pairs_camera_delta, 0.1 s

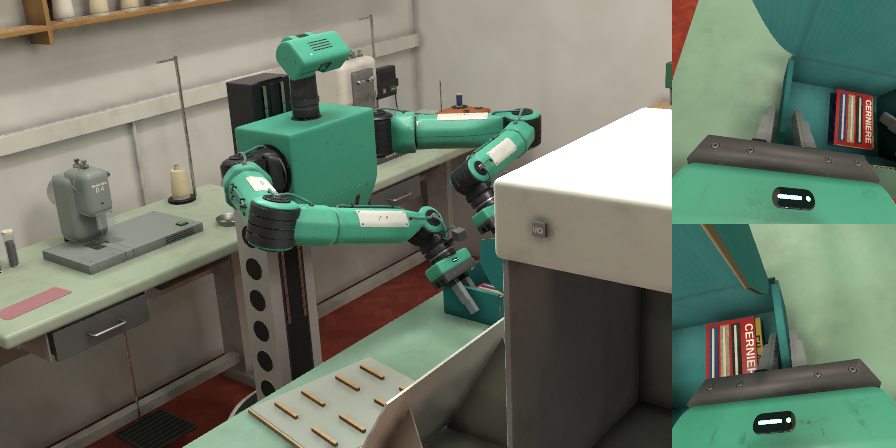R 304 177 1923, 54 82 -17, -67 30 -67, 16. L 428 61 2086, 52 83 -18, -68 28 -68, 26. Base. Camera 1650, -8 -94 -32

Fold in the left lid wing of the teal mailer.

R: position x=+2 y=+13 z=+3 rotation rx=-0.1 ry=-0.1 rz=-0.2 grip=-16 | L: position x=-2 y=-38 z=+7 rotation rx=+1.2 ry=-1.3 rz=+6.6 | base forward=+0 left=+0 turn_left=+0.0
